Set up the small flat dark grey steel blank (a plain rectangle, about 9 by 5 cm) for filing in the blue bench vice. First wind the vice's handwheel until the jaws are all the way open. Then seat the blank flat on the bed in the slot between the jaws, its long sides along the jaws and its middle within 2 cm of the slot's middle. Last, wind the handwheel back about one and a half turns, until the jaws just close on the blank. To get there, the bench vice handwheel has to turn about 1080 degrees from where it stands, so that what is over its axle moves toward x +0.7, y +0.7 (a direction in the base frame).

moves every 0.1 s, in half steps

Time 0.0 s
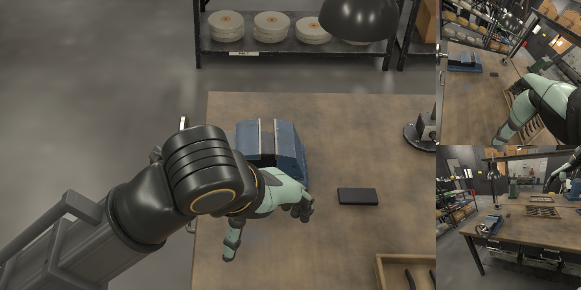C543 R517654368500600500573500568096t515488623i521606624m504606625r487607622e481621346

R502500501
Rt507504501i500503499m500501500
Rt537527501i501509496m500509499r500504499
Rt558557487i503525486m500522495r499513495
Rt551582467i505531479m500539482r497528485
Rt511588453i505530475m500536479r495531480
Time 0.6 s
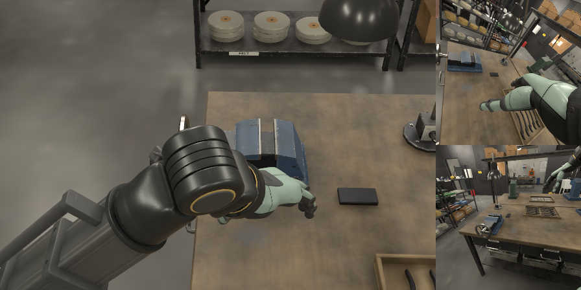C543 R517655368500600500573500568075t573539613i524627613m504629620r486621616e481621346

Rt486563463i503515485
Ri501505495m501508493r498509492
Rt492510493i500499500m501500499
Rt496502500i499481511m500488509r501495504
Rt501498502i497457512m500463516r502477513
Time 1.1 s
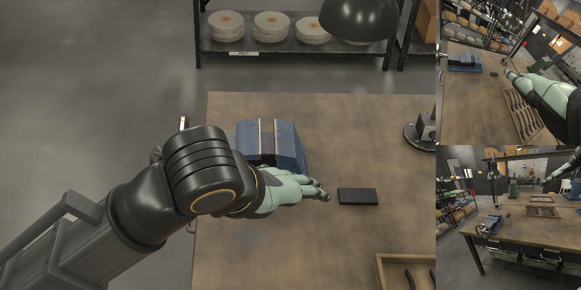C543 R517655368500600500573500568026t561601576i526636604m505648606r483641602e481621346

Rt501497503i497448503m500447509r503454512
Rt502497501i498461493m501448498r503450503
Rt504497500r502462494
Ri500494496
Rt502498502m500496498r500493496
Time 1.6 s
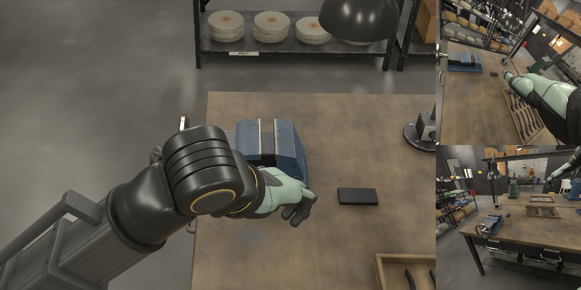C543 R517655368500600500573500568000t564597578i523581605m505586612r487581608e481621346

Ri500498499m500497499r500496497
R498500506i500499500
R493500517500498500500i500499500
R484502535497496501500i500495496m500494495r501494495
R475504555497494501500i500494496m500493495
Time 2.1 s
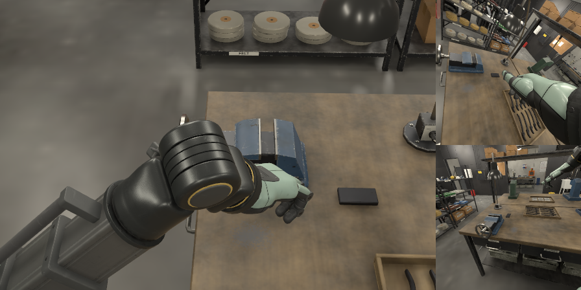C543 R515655371500600500572500569000t564596580i523577602m505580608r487574603e481621348

R460510577494492501500t498501499i500494496m500494496r500494496
R446516598494490501500t501500500i500497500m500497500r500497500
R432522611493486503500t501500500i500497498m500497498r500497498
R422528619493484503500t501499500i500498500m500498500r500498500
R416534622492482502500i500497498m500497498r500497498
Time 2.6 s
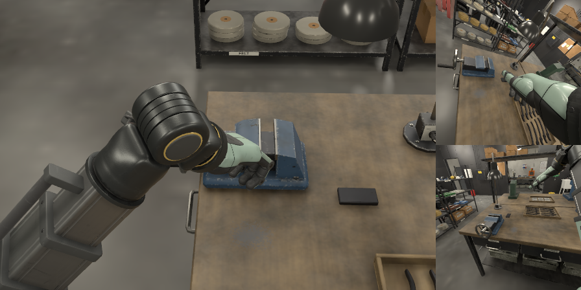C543 R503659390499600495567504574000t564596580i523571600m505574606r487569600e473624363

R411538621492482502500i500497498m500497498r500497498
R410542620491480503500t499501500i500497498m500496498r500497498
R407546616491478503500t497502500i500496497m500496497r500496497
R407552613489476502500t495502499i500496497m500495497r500496497
R406556610489476502500t498501500i499495496m500495496r500495496
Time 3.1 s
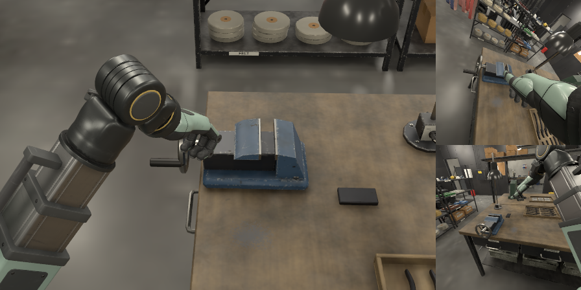C543 R485667412500599487556511582000t560598579i523566595m505568601r487563596e460630382

R407562609488476504500t498501500i499496496m500495496r500496497
R408566607488476504500t496501499i500496496m500495496r501496496
R408570604488476504500t498501499i500496496m500496496r501496496
R409576603488476504500t498501499i500496496m500496496r500497496
R410582598489476505500t497501499i500497497m500496496r500497497
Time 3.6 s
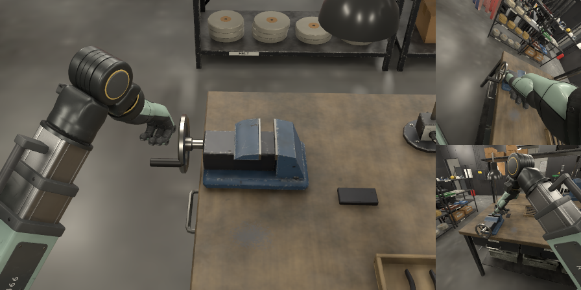C543 R467681432501597478542520589000t558599578i522559589m505561595r488557590e447640400

R412588595489476505500i500498498m500498498
R417594591491476503500t507496502i500499500m500500499
R420600586491478503500t508496502i500500501r500499499
R427608583491480503500i500501500
R433614578491480503500t503499500
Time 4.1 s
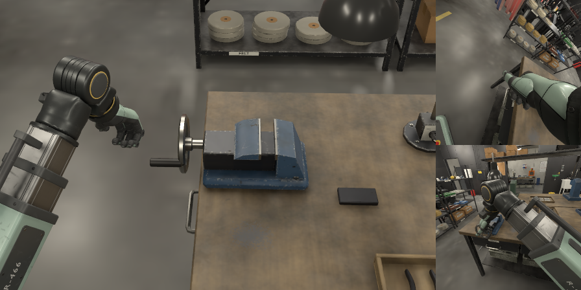C543 R450700449503595470528528592000t563596580i522559588m505560593r488555588e436654416

R443622570492482504500
R456626562493484503500
R475622548495486504500
R494610534496488502500
R510586521
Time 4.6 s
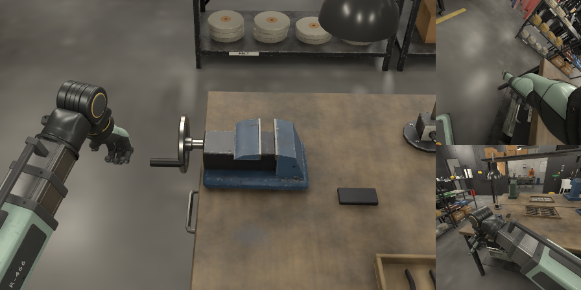C543 R443723459505594465517533593000t564596579i522559588m505560593r488555588e431672428

R519560511499494502500
R518536505
hold
hold
hold
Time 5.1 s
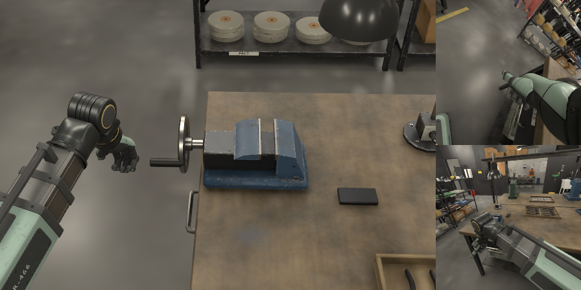C543 R445729460505594465515534593000t564596579i522559588m505560593r488555588e433678429

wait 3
R503498499
hold
hold
R503498499
hold
hold
R507506500499498502500
R513514499
R530518498499496504500
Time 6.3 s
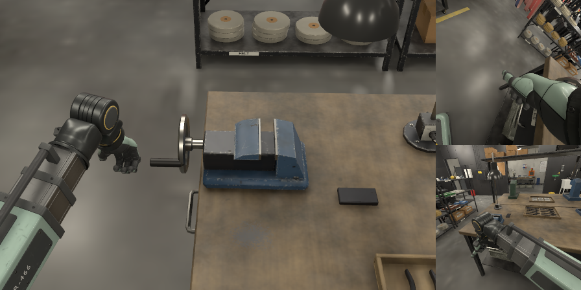C543 R447730460505593465515534593000t564596579i522559588m505560593r488555588e434679429

R543516497501496506500
R553510497500494507500
R553504497501494506500
R550500497501496506500
R547500498
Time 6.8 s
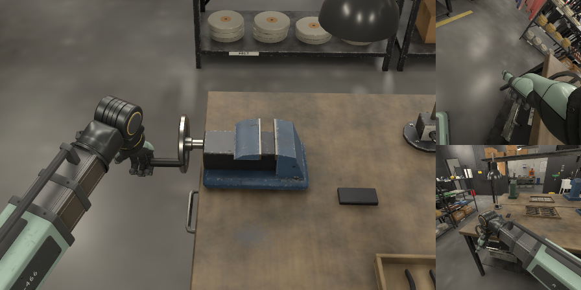C543 R456732460502594465510534593000t564596579i522559588m505560593r488555588e443680429

R544500499
R543500497
R538500497
R533498498
R523498498
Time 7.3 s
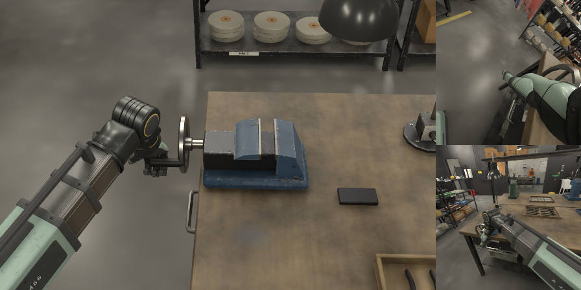C543 R463732459502594466510534594000t564596579i522559588m505560593r488555588e450680430

hold
hold
Ri500497496m500498496r500498496
Ri500494490m500494489r500495489
Ri500494490m500493488r500494489
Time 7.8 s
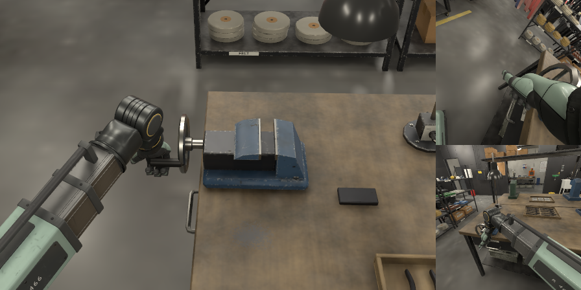C543 R464732459502594466510534593000t564596579i522555581m505556586r488552581e451680430

Ri500494489m500493488r500494488
Ri500495489m500494488r500501502
Ri500499499m500498497r500500501
R502498497500500500500i500500501r500501500
Rt498501500i500501500m500501500r500500499
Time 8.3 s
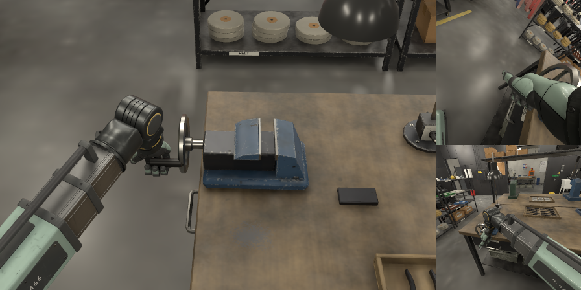C543 R464732460502594465510535593000t564596579i522550574m505551577r488551577e451680430

Rt496502500i500500499m500500499r500500499
Rt495502500r500500499
Ri500500499m500500499
Rt497501499m500500498
Rt497501499r500500499
Rt496501499i500500499
Rt497501499i500500499m500500498
Rt498501499r500500499
Ri500500499
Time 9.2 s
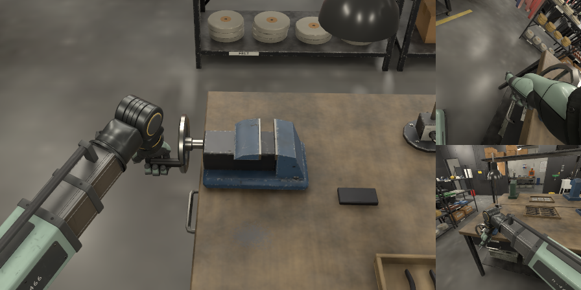C543 R464732459502594465509535593000t555600578i522551571m505550573r488551575e451680430

hold
R501492498i500500499m500500499r500499498
R501484498i500500499m500500498
R502470501i500500498m500500497
R503456507i500500498r500499498
R502442518t499500500i500500498m500500497
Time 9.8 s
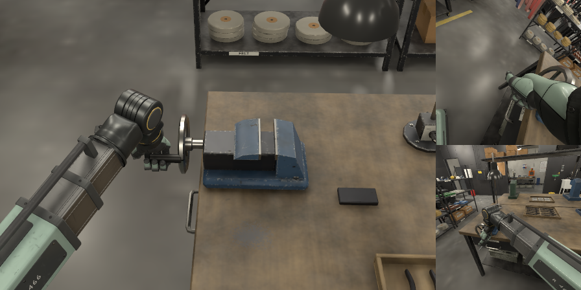C543 R464728460502593464509535593000t555600577i522550569m505550571r488550573e452678431

R503434531i500500498r500500498
R504434548i500500498m500500497r500500498
R505440564i500500498r500500498
R507452579i501500498m500500498
R507468587i501500498m500500498r500500498
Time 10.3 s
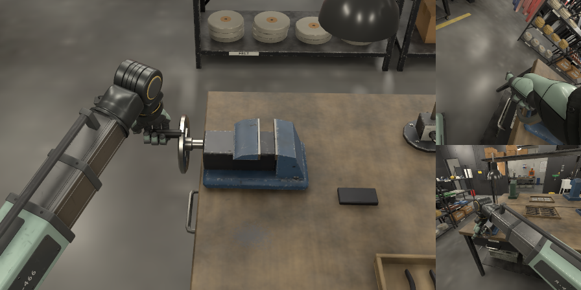C543 R464717470502594465510535593000t554600577i523550566m505548568r488549572e453668440

R508492592i500500498m500500498r500500498
R506510591i500500498m500501498
R508530585i500500498m500501497r500500498
R506548577i500500498r500500498
R506566562i500500498m500500498r500500498
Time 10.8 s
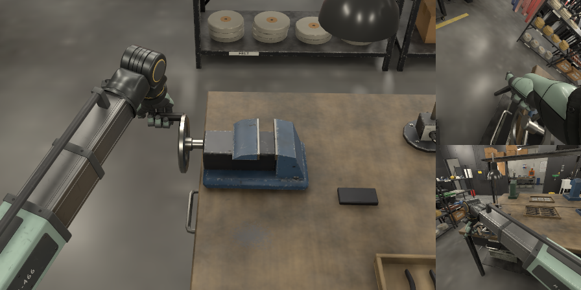C543 R465721486502594465510535593000t554600577i523550563m505546564r488547569e454669455

R505578547m500501498
R504586527i500500498m500501498r500500498
R503590507r500500498
R500588486i500500498m500501498
R500584464m500501498r500500498
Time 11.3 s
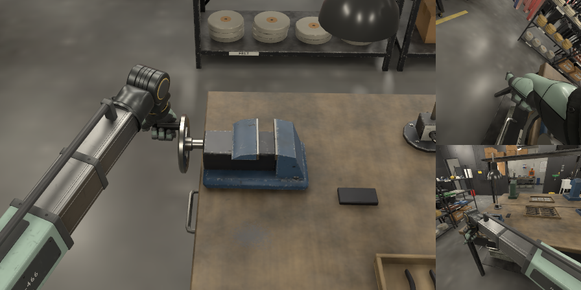C543 R465737491502594465509535593000t554600577i523549561m505545562r488547567e455682460

R499574441i500500498m500501498r500500498
R498560421m500501498
R498540407i500501498r500500498
R497516397i500501498m500501498
R496492396
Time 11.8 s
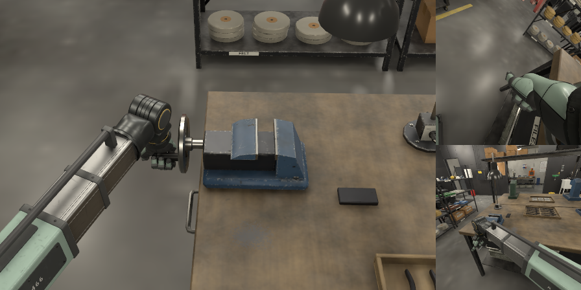C543 R465749477502592461508539592000t554600577i523548560m505546561r488547566e454693451

R497470401
R497450411i500501498r500501498
R497438423r500501498
R498426438m500501498r500501498
R500416454i501501498m500501498
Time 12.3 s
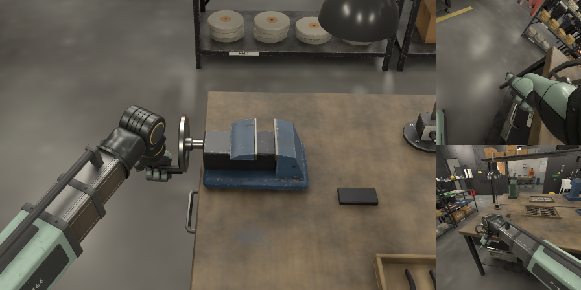C543 R464740461502593464509536593000t554600577i523548558m505545560r488545564e452687433

R501408474r500501498
R503408492i500501498m500501498r500501498
R502410511i500501498m500502498
R504414527
R504422541i500501498
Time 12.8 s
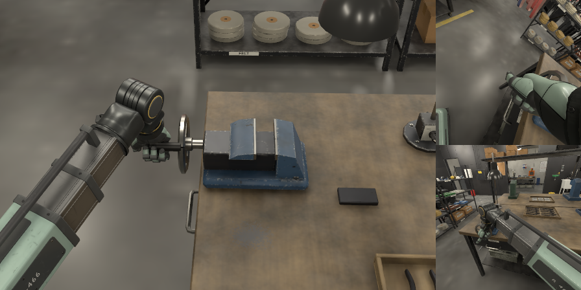C543 R464725463502592462508538592000t554600577i523547557m505544557r488546563e452674434

R504430551m500501498
R505444554
R504456551
R504468544r500501498
R504476534r500501497
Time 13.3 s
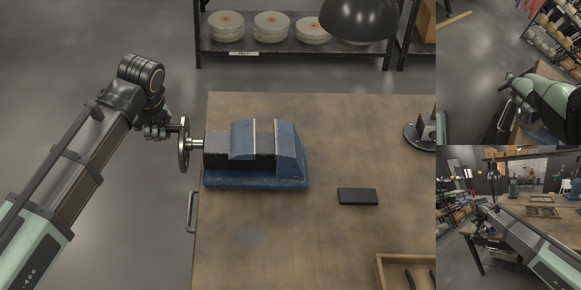C543 R464718473502592461509538592000t554600577i523547557m505544558r488544563e454668445

hold
R503474514
hold
Rr500502497
hold
hold
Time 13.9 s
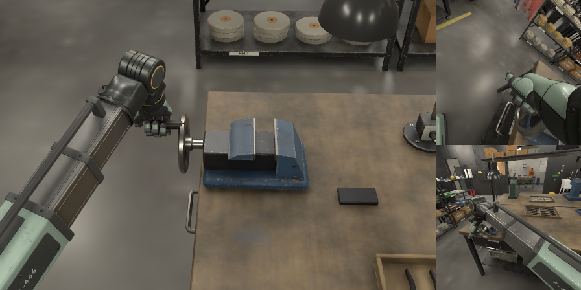C543 R464718475501592462509538592000t554600577i523547557m505544557r488544563e454667447

R504482512
R503486524
R504488537
R505492549
R506504562m500501498r499502497
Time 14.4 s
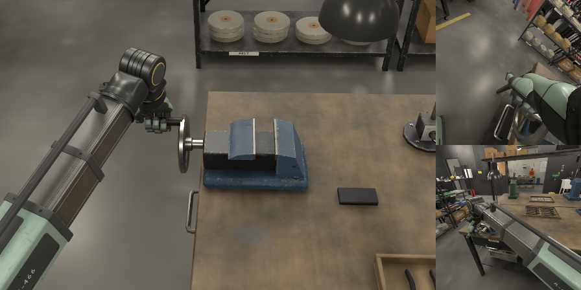C543 R465718479501593463509537593000t554600577i523546556m505543556r488542561e454668450

R505518571
R505538571m500502498r500502497
R505556564
R505572549m500502498r500502498
R505584532m500502499r500502498
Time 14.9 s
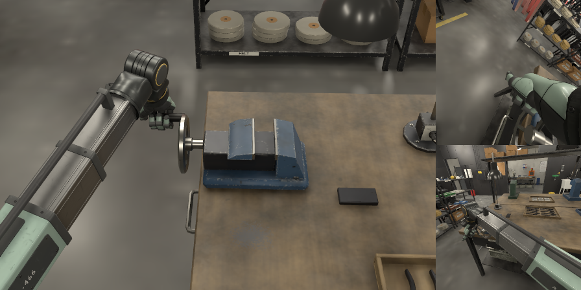C543 R465728490502594465510535593000t554600577i523546556m505541552r488541557e455674459

R503590509
R502590487
R499584463r500501498
R498576438
R497558416
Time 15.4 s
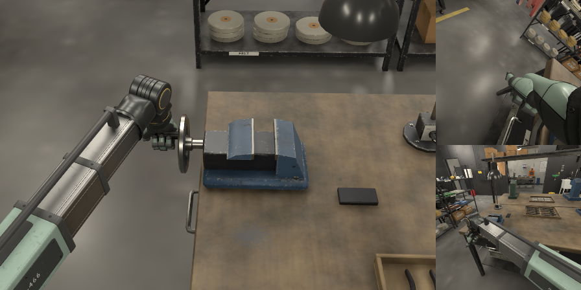C543 R465744488502592462509538592000t554600577i523546556m505542552r488542556e455688460

R496538398
R496510388
R497484387
R497456394
R497438411
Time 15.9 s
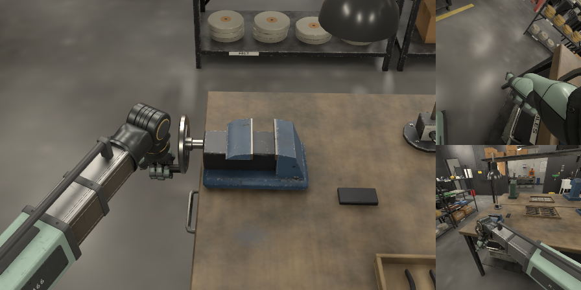C543 R464747469501592461508539592000t554600577i523546556m505542554r488541557e454693443

R496424430
R498414446
R500410464r500502498
R501404481
R501408503
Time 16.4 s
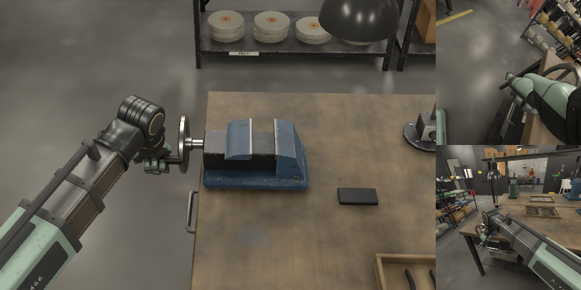C543 R464732461501593464509536593000t554600577i523546556m504541551r488542556e452681432

R501408520
R503414538
R503422553
R506434567
R505448578
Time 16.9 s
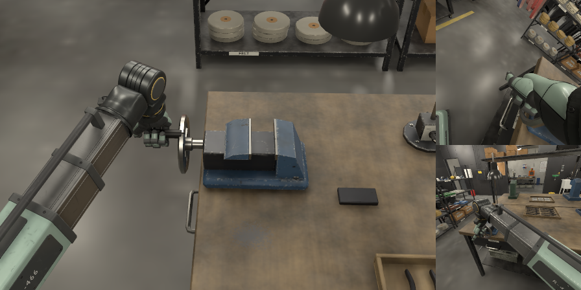C543 R464720470501592461508539592000t554600577i523546556m505542553r488542556e454670442

R505468585
R507488589
R506508588
R505528585
R506548574
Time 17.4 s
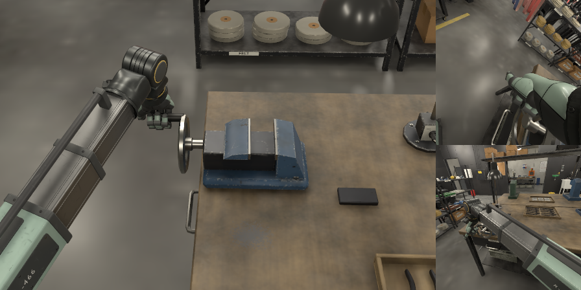C543 R465722486501593464509536593000t554600577i523546556m504541552r488541555e455670455

R506566559r500502498
R504580537r500502498
R503592517r500502498
R501594491m501504503
R500588468
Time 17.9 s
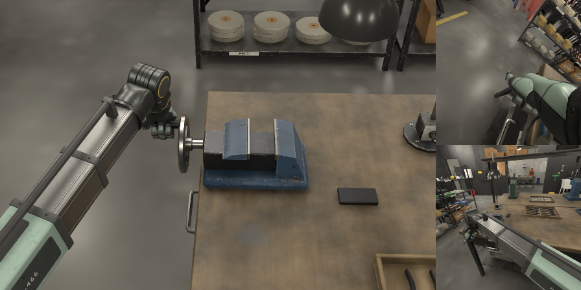C543 R465737492502594465509535593000t554600577i523546556m505541550r488541553e455682461

R498576443
R498566421
R497544401
R496520388
R496490384
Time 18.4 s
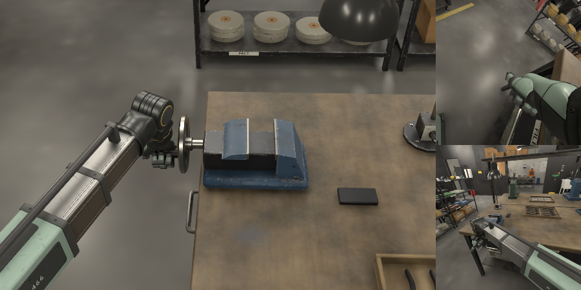C543 R465750479500591458507542591000t554600577i523546556m505542553r488542555e455693454

R496462388
R496442406
R496430427
R499428448
R499430466
